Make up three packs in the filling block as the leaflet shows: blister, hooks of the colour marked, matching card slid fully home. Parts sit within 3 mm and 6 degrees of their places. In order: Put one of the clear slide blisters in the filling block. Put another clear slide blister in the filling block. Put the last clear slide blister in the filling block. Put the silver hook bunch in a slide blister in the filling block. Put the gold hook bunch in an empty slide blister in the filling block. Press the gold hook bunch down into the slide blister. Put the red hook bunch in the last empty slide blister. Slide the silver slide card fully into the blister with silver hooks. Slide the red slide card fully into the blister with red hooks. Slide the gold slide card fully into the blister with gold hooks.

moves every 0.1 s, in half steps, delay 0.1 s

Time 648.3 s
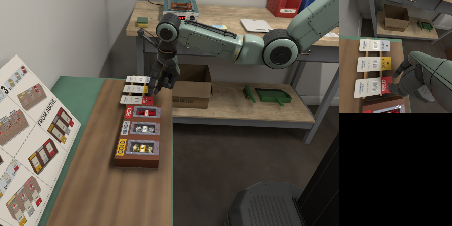C537 R493631464460586467550550570012t520534649i521578650m508553589r487548579e587573441

R510504545479526504500t500500499i500501500r500500501
R510506545479526504500t500503499i500498499m500499500r500500499
R510506543477526503500t500501500i500499500m500500501r500500501
R510506543477526503500t500499500i500501500r500500501
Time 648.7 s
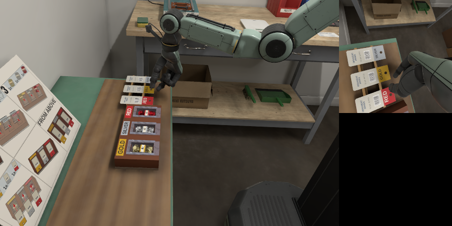C537 R495632474451579462561562549008t520537648i521575649m508552589r487548579e588571449

R510506543478526502500t500502500i500498500m500500498r500500499
R510506543480526502500m500500496r500500496
R510506543479526504500
R509508541479526504500t500502500i500498500m500500496r500500496
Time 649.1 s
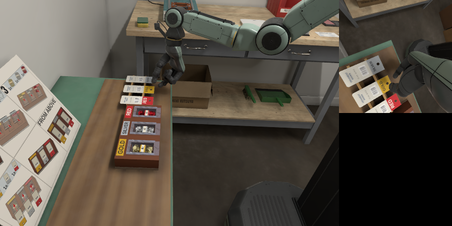C537 R496633483441571461567570524005t520538648i521573649m508552586r487548577e589569457

R507506540479526504500m500500496
R508506538480524502500t500499501i500501501m500500505r500500504
R507508535481522503500t500501500i500499500m500500505r500500504
R502508527486518503500t500499501i500502501m500500506r500500505
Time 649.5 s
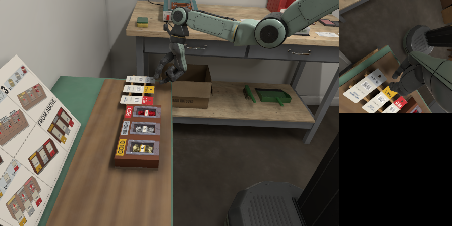C537 R498635492432563462568573499004t520539648i521573650m508552586r487548577e589566465

R500508522490514502500r500500502
R497508518492512503500t499499500m500500501
R497510514493510501500
R496506509496506500500
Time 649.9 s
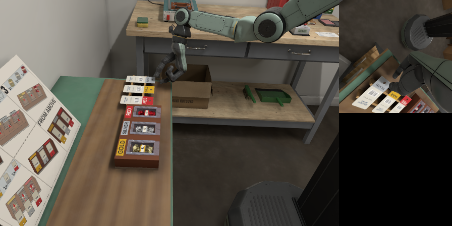C537 R497636497426558465565574486005t520538649i521574650m508552590r487548580e589563468

R497504503
R496506500
R496504500500500500500
hold
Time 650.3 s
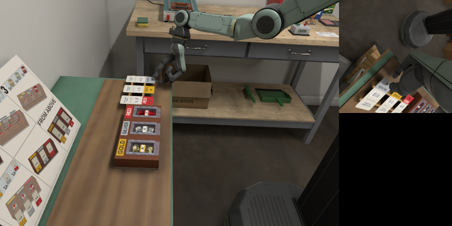C537 R496638498426557465565574484006t519538648i521574650m508552590r487548580e587562470

R500500500
hold
hold
R488504502
R475506503
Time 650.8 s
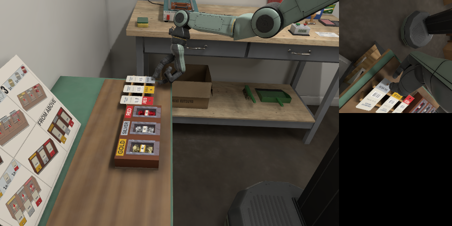C537 R496638498426557465565574484006t519538648i521574650m508552590r487548580e586560470

R471504503
R474502500500500500500
R486500498
hold
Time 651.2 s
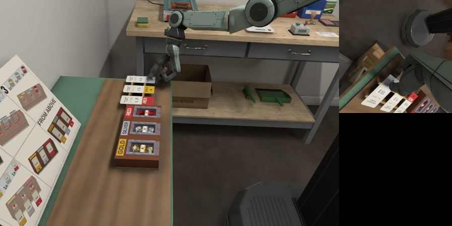C537 R490639498426557465565574484006t519538648i521574650m508552590r487548580e579552473

hold
hold
Rt500502500i500497500
Rt500505500i500494500
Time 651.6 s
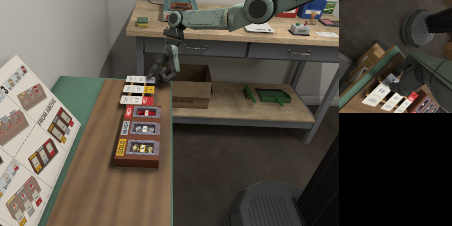C537 R490639498426557465565574484006t519538648i521574651m508552590r487548580e579552473

Ri500494500
Rt500504500i501493500
Rt500504500i501493500
Rt500504500
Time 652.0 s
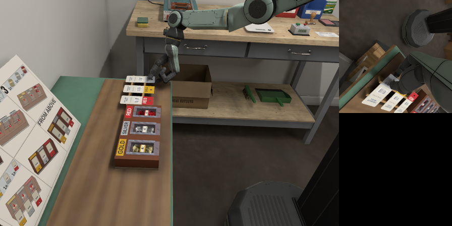C537 R490639498426557465565574484000t519543649i522567651m508552590r487548580e579552473

Rt500501500
Rt501505498i501494498m500500497r500501497
R500498500499500502500m500499496r500500496
R500496500500500511500t501508498i501494498
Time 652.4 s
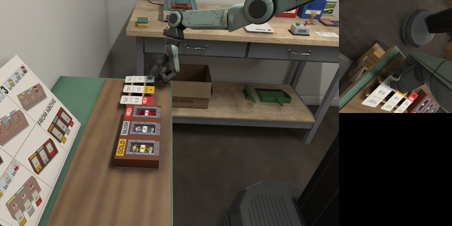C537 R490639498426557465565574484000t519543649i522563651m508552588r487549578e580552473

R502496501501500520500m500500496r500500497
R504490500499500528500m500500496r500500497
R504480500499500534500t501505499r500500497
R506474500499500539500m500501497r500501497
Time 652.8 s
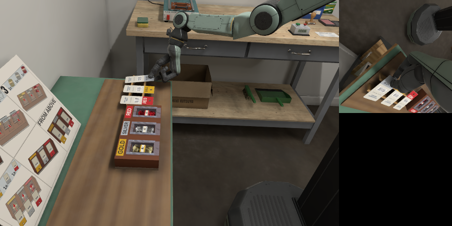C537 R490636498417544465552584483000t520547648i523562650m508552583r487549574e591565469

R504470500500500537500
R503470499499500530500
R500478500499500519500
Rt500503499
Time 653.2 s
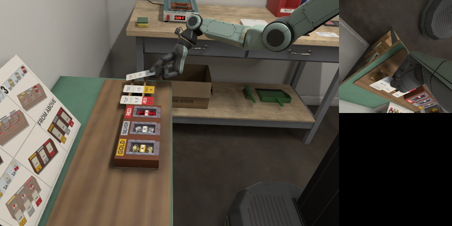C537 R490630498410525465533593483000t520547648i523562650m508553581r487550572e599572466

Rt500502499i500497499
Rt501502499m500500501
Rr500500501
hold
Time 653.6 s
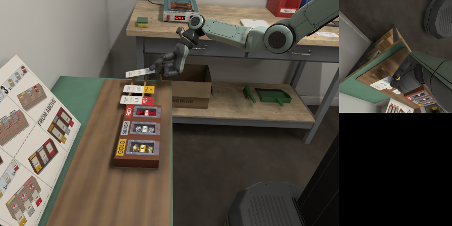C537 R490629498409522465529594483000t520547648i522562650m508553581r487550572e600573465

Re499488502
R500502500e497476503
R500500500e496468505
Re496466505
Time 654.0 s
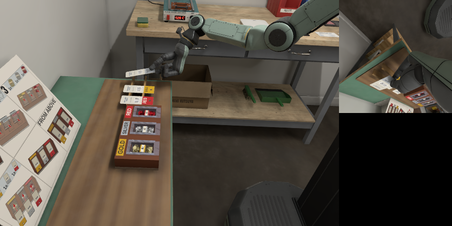C537 R490629498409522465529594483000t520547648i522562650m508553581r487550573e600569466

Re496468505
hold
hold
hold
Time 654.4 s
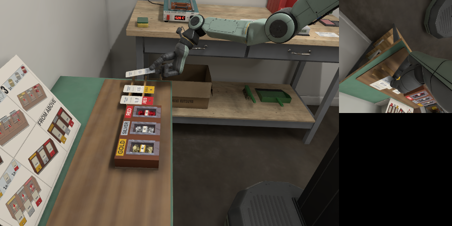C537 R490629498409522465529594483000t520547648i522562650m508553582r487550573e599564467

R500498500
hold
hold
R506498485
R515498469
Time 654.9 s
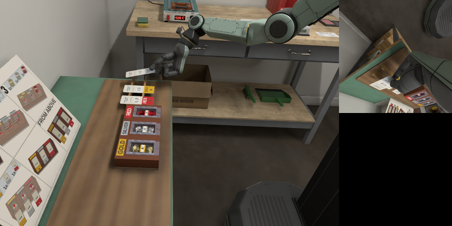C537 R490628498409522465529594483000t520547648i522562650m508553582r487550573e600566465

R522498451502502501500
R527496433
R534498417499504502500
R540498408499504502500
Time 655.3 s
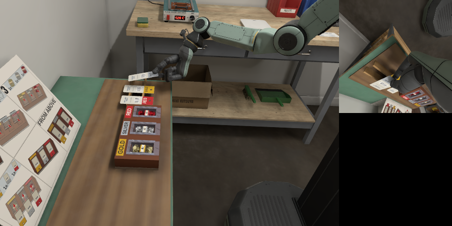C537 R496628486409523466529594484000t520547648i522562650m508553582r487550573e611575453

R544498399499504502500
R546496394499504502500t501504499
R547496392
R548496390501502503500m500500499r500500499
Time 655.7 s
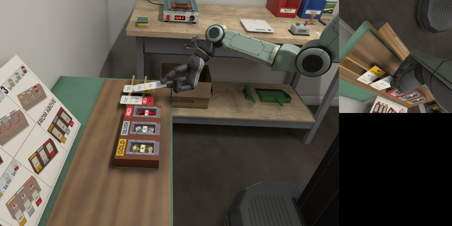C537 R506627463407523470529594483000t520547648i522562650m508553582r487550573e628583438

R548496390502504501500t501504499
R549496392500504500500
R549496392499504502500
R547498392
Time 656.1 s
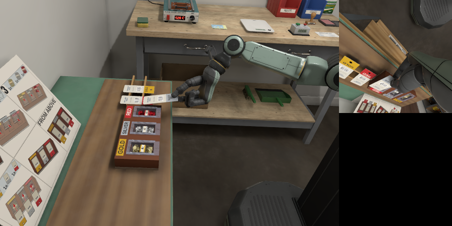C537 R516626440406523474528594483000t520547648i522562650m508553581r487550572e646586427

R545498395499502502500
R542496405499502502500
R535498421500502500500
R524498447
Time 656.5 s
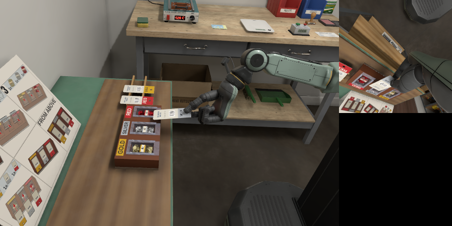C537 R526626418405522477527595483000t520547648i522562650m508553581r487550572e659585426

R514498471
R505502489t501503499
Rt500502499
Rm500500501r500500501
